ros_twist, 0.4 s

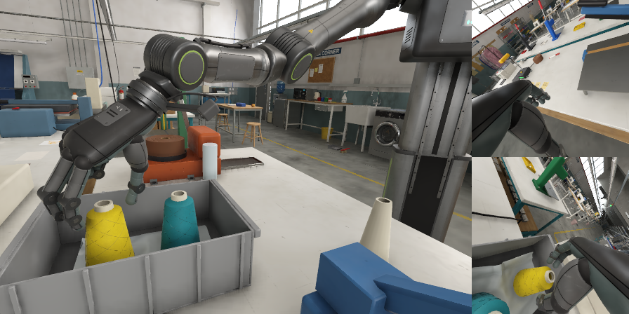R 778 -678 122, -7 -25 -96, 97 -26 0, 67, tips 18 14 148, 28 98 149, 7 98 149, -12 48 79, -26 47 71. L 729 265 230, 0 0 -100, -100 0 0, 114, tips 18 13 147, 25 -124 148, 5 -124 149, -15 -125 145, -33 -123 122. Camera 1018 -375 303, -90 -34 -28, -37 93 3

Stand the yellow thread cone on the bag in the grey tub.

right_twist: {linear: {x: -0.078, y: 0.049, z: 0.156}, angular: {x: 0.00, y: 0.00, z: 0.00}}
right_gripper: {position: 0.066}
right_thumb: {thumb_x: 0.000, thumb_y: 0.000, thumb_z: 0.000}
right_index: {index_x: 0.000, index_y: 0.000, index_z: 0.000}
right_middle: {middle_x: 0.000, middle_y: 0.000, middle_z: 0.000}
right_ring: {ring_x: 0.000, ring_y: 0.000, ring_z: 0.000}
right_little: {little_x: 0.000, little_y: 0.000, little_z: 0.000}
left_twist: {linear: {x: 0.000, y: 0.000, z: 0.000}, angular: {x: 0.00, y: 0.00, z: 0.00}}
left_gripper: {position: 0.114}
left_thumb: {thumb_x: 0.000, thumb_y: 0.000, thumb_z: 0.000}
left_index: {index_x: 0.000, index_y: 0.000, index_z: 0.000}
left_middle: {middle_x: 0.000, middle_y: 0.000, middle_z: 0.000}
left_ring: {ring_x: 0.000, ring_y: 0.000, ring_z: 0.000}
left_little: {little_x: 0.000, little_y: 0.000, little_z: 0.000}
